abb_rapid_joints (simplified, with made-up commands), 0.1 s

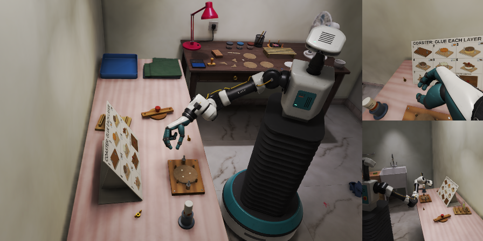R joints 27 53 104 26 -72 93, 585 -509 204, 65 25 -72, 37 -93 1, 13, tips 15 33 124, 23 61 125, 6 61 125, -10 40 66, -22 39 59. Torso joints 249. Base. Camera 1501 -228 1079, -77 -22 -61, -33 94 8
MoveAbsJ [26.7,53.2,104.0,25.8,-72.2,92.9], v10, fine, tool0;
g_MoveTo 13.5;
Set_thumb [15.0,32.5,124.2];
Set_index [23.5,61.1,125.2];
Set_middle [6.4,61.0,125.1];
Set_ring [-10.2,40.0,65.8];
Set_little [-21.7,39.1,59.3];
Set_torso [249.0];
Set_base [0.0,0.0,0.0];

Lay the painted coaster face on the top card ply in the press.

MoveAbsJ [26.3,53.8,103.5,26.4,-71.4,93.1], v300, fine, tool0;
g_MoveTo 13.6;
Set_thumb [15.1,32.9,124.3];
Set_index [23.5,60.7,126.0];
Set_middle [6.4,61.1,125.6];
Set_ring [-10.2,40.1,66.2];
Set_little [-21.5,39.1,59.6];
Set_base [-2.2,-23.4,-2.6];
